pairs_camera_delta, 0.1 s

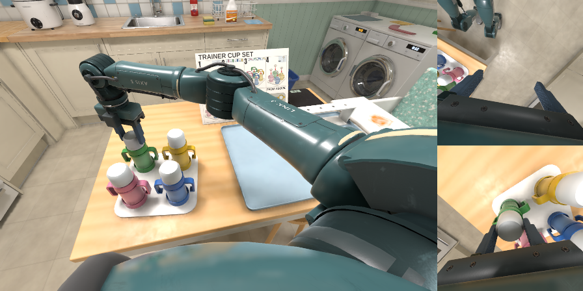R -268 -23 552, 0 70 71, 97 17 -17, 53. L -429 156 53, 0 71 71, -85 37 -37, 110. Base. Head -32 45. Camera 519, 0 -71 -71

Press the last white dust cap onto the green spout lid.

R: position x=+0 y=-3 z=-3 rotation rx=-0.1 ry=+0.1 rz=+0.0 grip=-12 | L: position x=+0 y=+0 z=+0 | base forward=+0 left=+0 turn_left=+0.0
